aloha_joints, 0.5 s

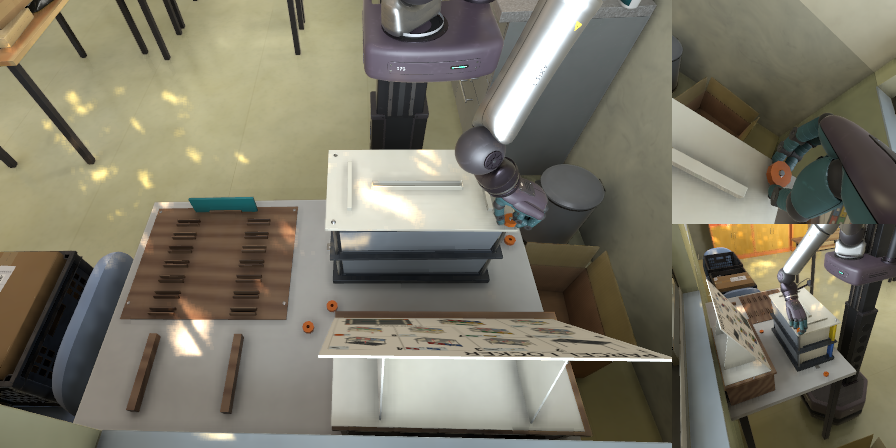R joints -45 61 -39 112 -79 -66 28, 414 187 252, 0 0 -100, 3 100 0, 20, tips 13 29 124, 23 64 125, 6 63 125, -9 40 58, -21 40 53. Torso joints 928. Base. Camera 887 -115 917, -57 -7 -82, -3 100 -6
[-0.780, 1.073, -0.683, 1.960, -1.385, -1.145, 0.496, 0.20, 0.013, 0.029, 0.124, 0.023, 0.064, 0.125, 0.006, 0.063, 0.125, -0.009, 0.040, 0.058, -0.021, 0.040, 0.053, 0.928, 0.000, 0.000, 0.000]

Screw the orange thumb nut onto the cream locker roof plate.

[-1.061, 0.991, -0.589, 2.225, -0.318, -0.617, 0.829, 0.05, 0.018, 0.048, 0.119, 0.022, 0.056, 0.122, 0.006, 0.055, 0.122, -0.010, 0.041, 0.056, -0.021, 0.041, 0.052, 0.930, 0.000, 0.000, 0.000]
